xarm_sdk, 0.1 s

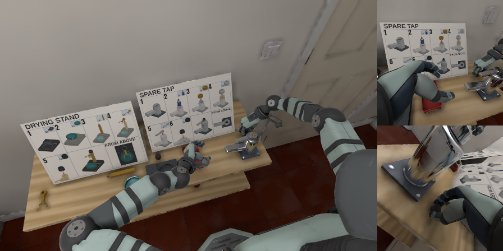R 578 -188 18, 1 0 -100, 2 100 0, 18, tips 13 23 104, 20 52 105, 5 55 105, -8 34 51. L 464 70 164, 9 -75 -65, -99 -13 1, 50, tips 12 -8 105, 20 -71 105, 5 -71 105, -8 -34 55. Base. Camera 109 218 909, 55 -13 -83, -28 -96 -3
right.set_servo_cartesian([578.4, -188.4, 18.1, 179.8, 0.7, 178.7])
right.set_gripper_position(188)
right.move_thumb(13.1, 23.3, 104.1)
right.move_index(19.6, 52.4, 105.0)
right.move_middle(5.0, 55.0, 105.2)
right.move_ring(-8.1, 33.7, 51.5)
left.set_servo_cartesian([463.9, 69.6, 163.8, 179.6, -49.3, -82.2])
left.set_gripper_position(527)
left.move_thumb(12.3, -8.0, 104.5)
left.move_index(20.0, -70.5, 105.1)
left.move_middle(5.2, -70.8, 105.3)
left.move_ring(-8.2, -34.0, 55.0)
base.move(0.0, 0.0, 0.0)

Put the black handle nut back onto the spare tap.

right.set_servo_cartesian([578.4, -187.9, 34.8, 179.8, 0.7, 178.7])
right.set_gripper_position(28)
right.move_thumb(13.0, 32.1, 102.0)
right.move_index(19.1, 48.7, 104.0)
right.move_middle(4.9, 49.6, 103.0)
right.move_ring(-8.1, 33.7, 50.5)
left.set_servo_cartesian([463.8, 69.7, 163.8, 179.6, -49.4, -82.2])
left.set_gripper_position(534)
left.move_thumb(12.3, -8.6, 104.5)
left.move_index(19.8, -70.3, 105.0)
left.move_middle(5.2, -71.2, 105.3)
left.move_ring(-8.2, -34.0, 55.1)
base.move(0.1, 0.0, 0.0)
